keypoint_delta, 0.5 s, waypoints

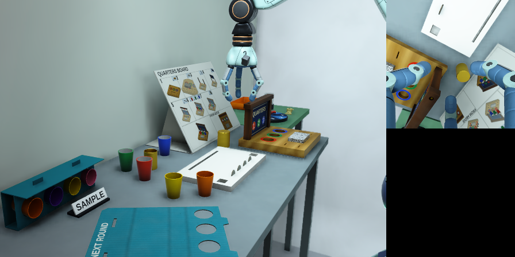R 147 207 1143, 0 100 0, -87 0 50, 60, tips 0 -38 146, 33 19 146, -33 19 147. Base. Camera 398, 0 26 96, 100 -1 0

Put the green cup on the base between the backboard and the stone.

R483496493490502484484497504t500496500i503502500m496502500 B500500500
